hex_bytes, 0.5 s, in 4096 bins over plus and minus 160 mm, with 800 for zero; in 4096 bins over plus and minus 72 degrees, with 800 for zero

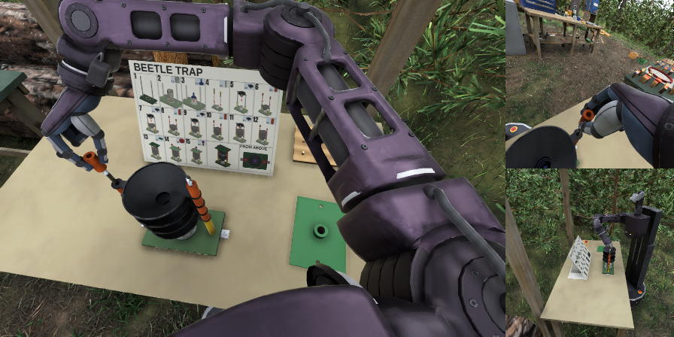R -264 313 219, 16 93 -34, -93 2 -37, 10, tips 12 26 105, 20 47 106, 5 49 105, -9 36 47, -18 35 43. Base. Camera 626, 0 84 54, 100 0 0

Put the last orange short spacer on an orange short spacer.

78580490F800800800FFF800800800800800800800800800800800800800800800800800800
